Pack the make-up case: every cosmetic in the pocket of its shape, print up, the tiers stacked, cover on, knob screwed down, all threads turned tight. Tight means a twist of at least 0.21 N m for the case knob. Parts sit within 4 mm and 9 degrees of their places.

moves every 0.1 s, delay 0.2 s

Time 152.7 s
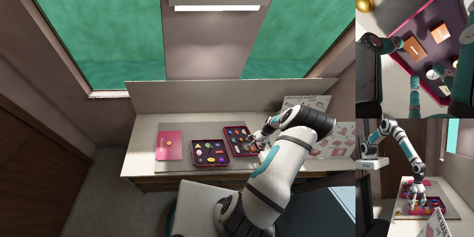C549 R646704361500600494495506600088t500447651i603466638m530542650r470541650l395466636e598571309

Rt500484496l509503504
hold
Rm501501499
Rt500500499
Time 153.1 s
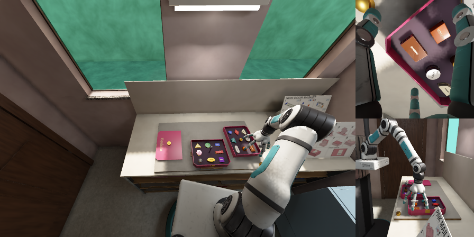C549 R646704361500600494495506600158t500413648i586472647m552572648r448572647l413471646e598571309

R499498500t500503500i498501500m499499499r501499499l502501500
R497494503t500507500i494502500m498496500r503496500l505502500
R492491507501500500500t500509500i491503500m496494500r505493500l508503500
R482489517502502500500t500511500i490503500m494492500r506492500l510503500
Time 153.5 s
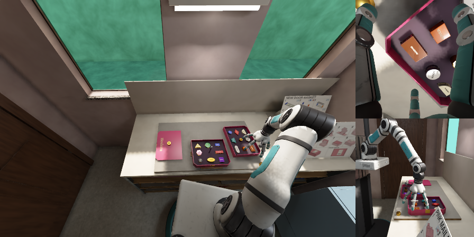C549 R646703362500600494495506600158t500411647i585473646m552572647r448572647l415472647e597571309

R473488528503503500500t500509500i490503500m494491500r506491500l510503500
R469491533503502500500t500507500i490503500m494491500r506492500l510503500
R471496530503502500500t500506500i489503500m494491500r506491500l510504500
R480499520502502500500t500505500i489503500m494491500r506491500l511504500
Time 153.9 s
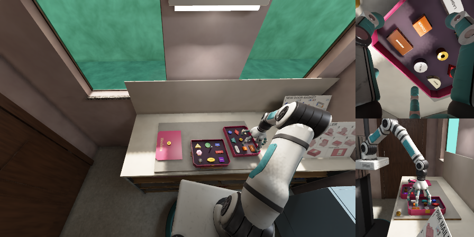C549 R639699370500600497498503600140t500422647i574476647m546563647r454563647l426476647e593569311

R489500510502501500500t500506500i489504500m493491500r506491500l511504500
R495499504t500507500i489504500m493491500r507492500l511503500
Rt500508500i489504500m493491500r507491500l511503500
R500499499t500508500i488504500m493491500r507491500l511503500
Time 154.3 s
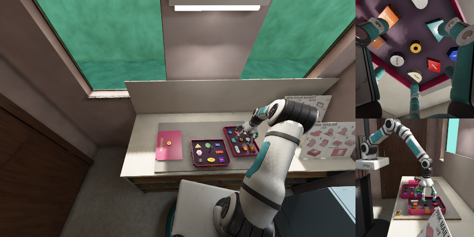C549 R630699380500600500500500600116t500430647i560481647m538552647r462552647l439480647e588569314

Rt500508500i489504500m493491500r507491500l511504500
Rt500509500i489504500m493491500r507491500l511504500
Rt500509500i489503500m493490500r507490500l512504500
Rt500510500i488503500m493490500r507490500l512504500
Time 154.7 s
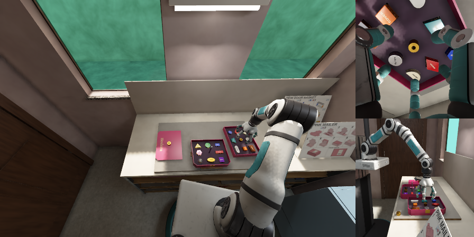C549 R630699380500600500500500600095t500439647i549484647m531543647r469543647l450484647e588569314

Rt500510500i488503500m493490500r507490500l512504500
Rt500511500i488504500m493490500r507490500l512504500
Rt500511500i489504500m493490500r507490500l512504500
Rt500511500i495502500m496495500l506502500
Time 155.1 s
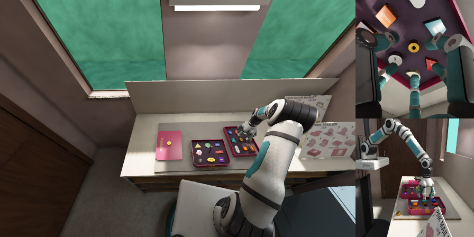C549 R630699380500600500500500600070t500450647i536488647m523532647r477532647l463488647e588569314

Rt500511500i495502500m496495500r504495500l506502500
Rt500511499m497496499r503496499
R501500499t500509499i499500499m499498499r501498499l502500499
R501502499t500503499i494502498m496495498r504495498l506502498
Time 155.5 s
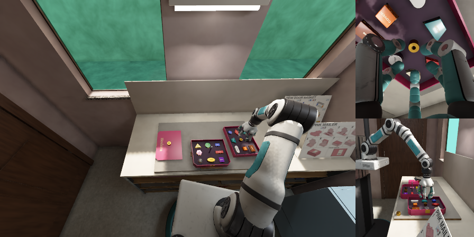C549 R630699380500600500500500600046t500464647i527491647m517523647r483523647l473491647e588569314

R501506499t500500501i499500500m500499500r501499500l501500500
R501509499500501500500t500502500
R501512499t500501500i499500500m500499500r500499500l501500500
R500515499t500503499i497501499m498497499r502497499l503501499
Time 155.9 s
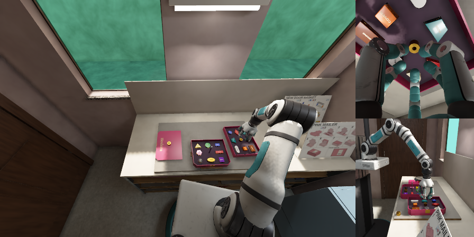C549 R630700380500600500500500600035t500471646i522493646m514519646r486519646l478493646e589570315

R500517499t500502500i501500500m500501500r499501500l499500500
R500517499i499501499m499499499r501499499l501501499
R500515499t500502500i498501499m499499499r501499499l502501499
R499513499i501500501m501501501r499501501l498499501
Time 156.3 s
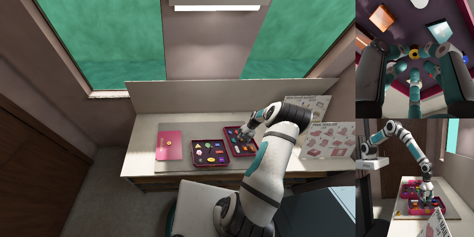C549 R630707380500600500501500600032t500473646i522493646m514518646r487518646l479493646e590575317

R499510499t500501500i502499501l498499501
R500506499
R500503499
hold
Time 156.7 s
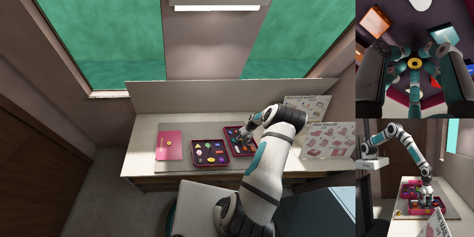C549 R630714380500600500501500600033t500475646i523493646m514519647r486519647l477493647e591579319

hold
Ri499500500m499499500r501499500l501500500
Rt500504500i496501500m497496500r503496500l504502500
Ri495502500l505502500
Rt500504500m497495500r503495500l505502500
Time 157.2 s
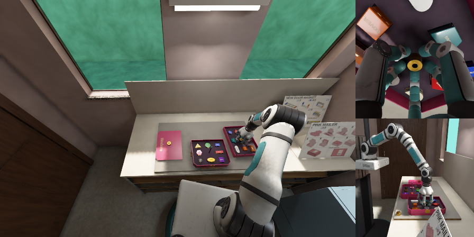C549 R630714380500600500501500600031t500476646i523492647m514519647r486519647l478493647e591579319

Rt500504501i495502500m496495500r504495500l505502500
Rt500504501i495502500m496495500r504495500l505502500
Rt500505500i495501500m496495499r501499499l505502500
Rt500502499i497501499m497497498r503497498l503501499
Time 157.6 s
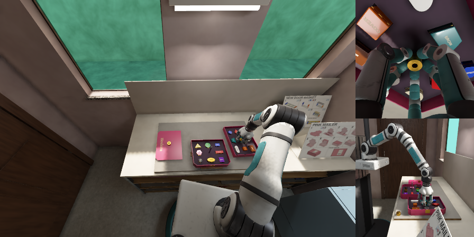C549 R630714380500600500501500600022t500480647i518494647m511515647r489515648l482495647e591579319

Rt500505497i493502496m495493495r506493495l507502496
Rt500508495i489504493m492489492r509488493l512503492
Rt500509495i488504493m492488492r509488492l513504492
hold
hold
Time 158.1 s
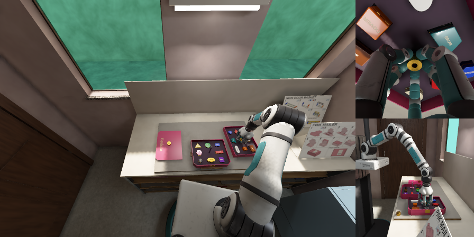C549 R630714380500600500501500600018t500482647i517494647m510513647r490514647l484495647e591579319

R500492499r507489493
R499484499
R495471498500503500500
R488459495500508500500
R477454491500515500500
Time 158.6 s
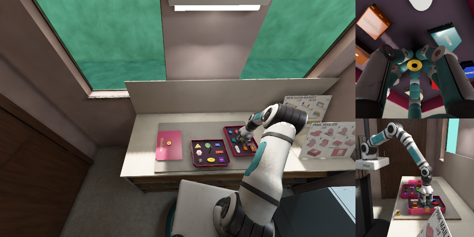C549 R630711379500600500502500600018t500482647i516494647m510513647r490513647l484495647e590575317

R466456486500521500500
R458457483500526500500
R454459482500530500500
R452467481500531501500
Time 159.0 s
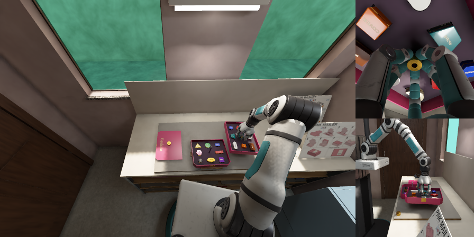C549 R620694376500600500523500597018t500482647i516494647m510513647r490513647l484495647e583562311

R452477481500531501500i489506493r507488493
R453488482499531501500
R453495481499531501500
R453498481500531501500
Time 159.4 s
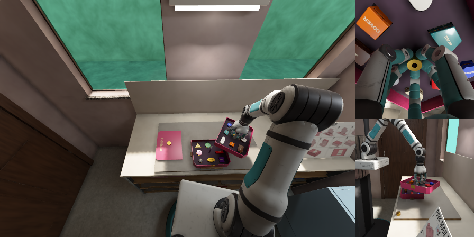C549 R600681368501600501564499577018t500482647i516494647m510513647r490513647l484495647e570546301

R453498481500531501500
R454498481500531500500
R456498481500530500500
R462498484500525501500
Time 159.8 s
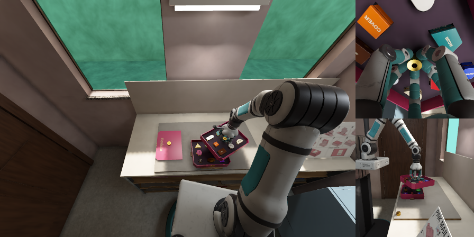C549 R579680360500600500592500539018t500482647i517495646m509513647r490513647l484495647e561540295

R471497488500519501500
R483497493500512501500
R493498495500506501500
R498498498500503501500t500509495i489503494m494488493l512506493
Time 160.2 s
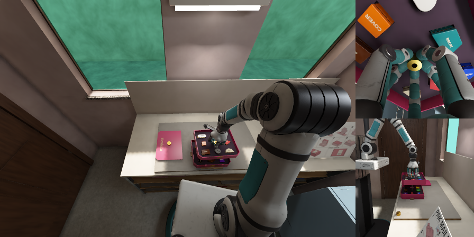C549 R562680354501600500600499502018t500482647i517495646m509513647r490513647l484494647e554537291

hold
hold
hold
hold
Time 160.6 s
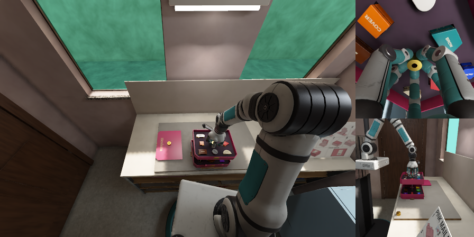C549 R559680353500600500600500495018t500482646i516495646m510513647r490513647l484495647e553537290

hold
R502498498
hold
hold
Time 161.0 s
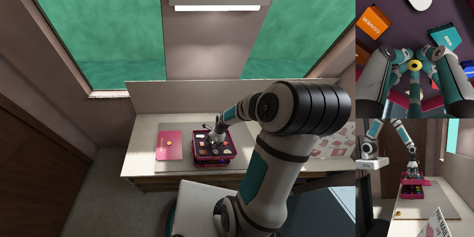C549 R559680353500600500600500496018t500482646i516494646m510513647r490513647l484495647e553537291

R501497499
hold
hold
R501498499i489505494r506488493
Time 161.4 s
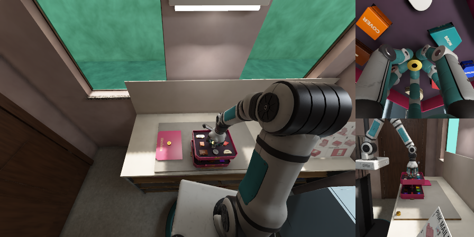C549 R560680353500600500600500496018t500482646i516494646m510513647r490513647l484495647e553537290

R502499499499500500500
R502501499
R501502498
R501502498
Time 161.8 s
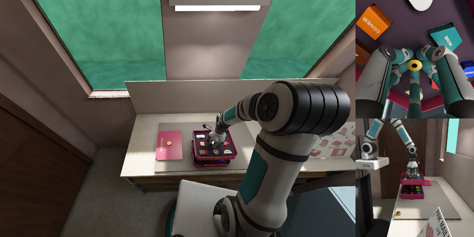C549 R560681353500600499600500496018t500482646i516494646m510513647r490513647l484495647e553537291

R501502499
R501503499500500499500
R501503499
R501503499
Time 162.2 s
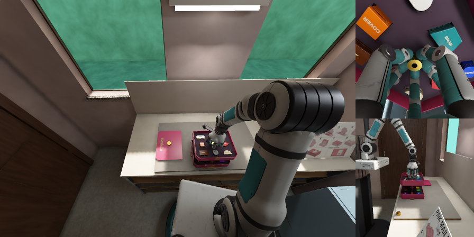C549 R560683353500600499600500496018t500482646i516494646m510513647r490513647l484495647e553538293

R501503499
hold
hold
hold
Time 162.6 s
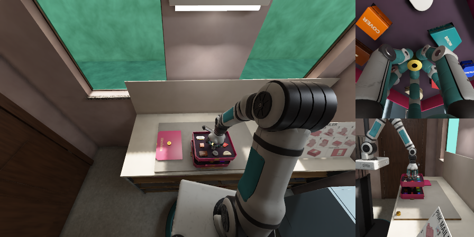C549 R560685353501600499600499496018t500482646i516494646m510513647r490513647l484495647e553539295

R500506498
R500515498
R500520499
R501522499
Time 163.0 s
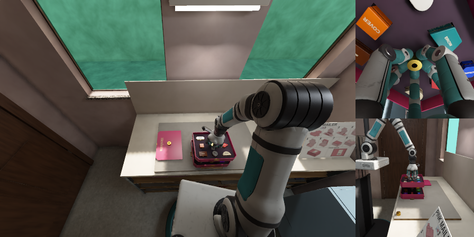C549 R560689353501600499600499496018t500482646i516494646m510513647r490513647l484495647e554541298

R501520499
R501517498
R500512498
R500508499
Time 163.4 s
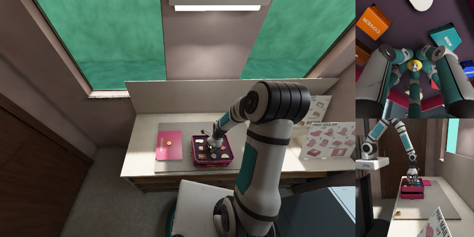C549 R560698353501600499600499496018t500482646i516494646m510513647r490513647l484495647e554545303

R501505499i489506493m493489493l513504493
R501503499
R501502499
R501501499
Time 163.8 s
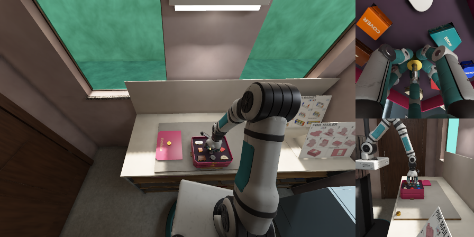C549 R560702353501600499600499496018t500482646i516495646m510513647r490513647l484495647e555548307

R501501499
hold
R501499499
hold
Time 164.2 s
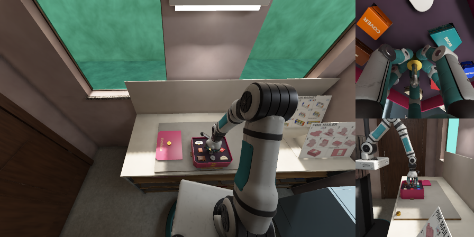C549 R560704353501600499600499496018t500482646i516495646m510513647r490513647l484495647e555549309

hold
R500500499t500507497i492504496m495492495r505491495l510504495
Rt500502499i497501498m498497498r502497498l503501498
Rt500499500i501500500m501500500r499500500l500499500
Rl499500500
Rt500499500i501500500m501500500r499500500l499500500
Rt500499500i501500500m501501500r499501500l499500500
Rt500497500i503499500m502502500r498502500l497499500
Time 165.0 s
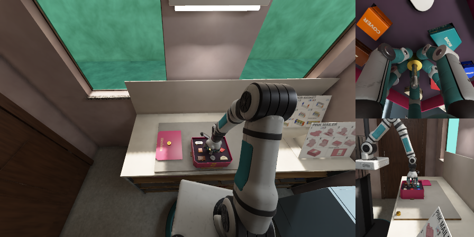C549 R560704353501600499600499496022t500480647i518494647m511515647r489515647l482495647e555550309

R501498498t500493500i506498500m506507499r495507499l493497499
R501489498t500491500i509497500m508511499r492511499l490497500
R500477499m506509499r495508499l492497500
R497466500t500497500m503504500r498504500
R491461502
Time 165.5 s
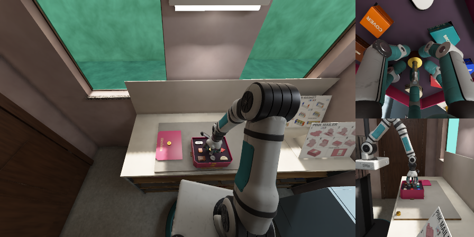C549 R560699352501600499600499496041t500472647i525492646m517523646r483523646l474492647e554546305

R476473506
R460489510
R448498513500501500500m499500500
R442499515
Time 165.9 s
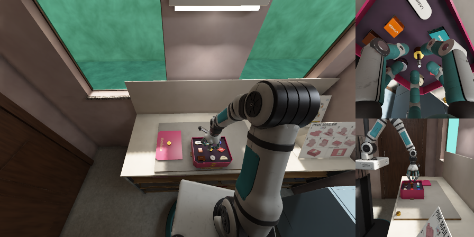C549 R549688356501600499600499496043t500471647i528491647m518524646r483524646l472491647e548541299

R439499515500501501500
R439499515500501501500
R439499515501502501500
R439500515
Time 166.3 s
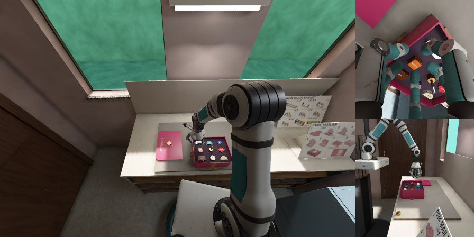C549 R526688362501600499600498494042t500471647i528491647m517524646r483524646l472491647e540544301

R440505515
R441512515500501501500
R445522514
R453529511501501502500
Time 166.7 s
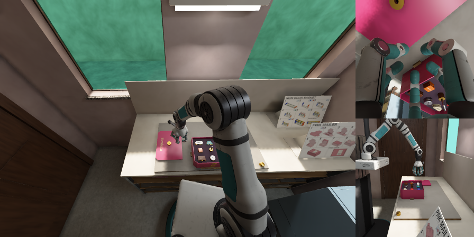C549 R499690369501600499600499492042t500471647i528491647m517524646r483524646l472491647e527550306

R470524507
R486514503
R496505501
hold
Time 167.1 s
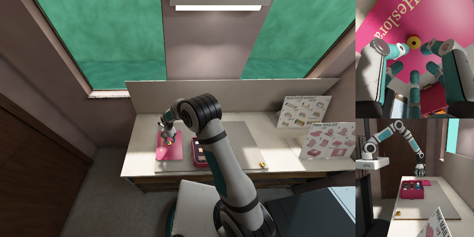C549 R481701374500600500600500491042t500471647i528491647m517524646r483524646l472491647e515563313

R501499499
hold
R501500499
R501506499
R501513499
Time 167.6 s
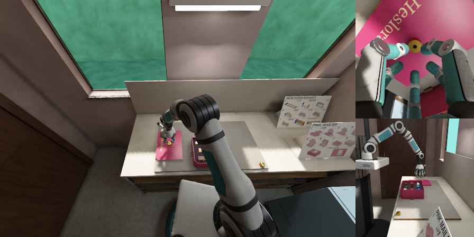C549 R480702374500600500600500491042t500471647i528491647m517524646r483524646l472491647e514564313

R501519499
R501522499
R501522499
R501519499
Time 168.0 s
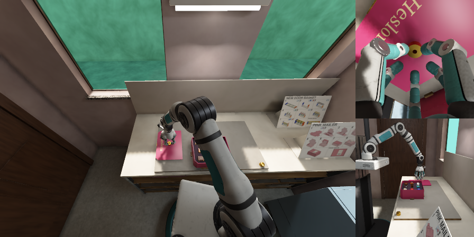C549 R481709374500600500600500491042t500471647i528491647m517524646r483524646l472491647e513567316

R501513499
R501508499
hold
R501500499
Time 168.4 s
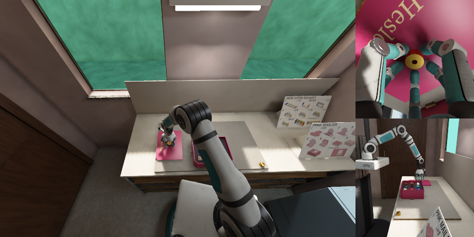C549 R481717374500600500600500491042t500471647i528491647m517524646r483524646l472491647e511573319

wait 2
Rt500504500i497501500m499498500r502497500l504501500
Rt500505500i495501500m498497500r503496500l505502500
Rt500505500m498497500l505502500
Rt500505500i495502500m498496501r503496500l506502500
